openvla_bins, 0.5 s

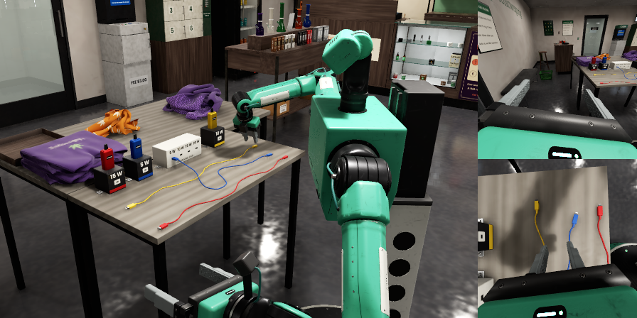R 54 -89 1944, 20 70 68, 87 19 -45, 38. L -96 203 722, -77 -19 61, 64 -9 77, 110. Base. Camera 772, 1 -92 -39

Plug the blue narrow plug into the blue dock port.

182 140 156 129 183 151 88 128 128 128 128 128 128 255 128 128 128
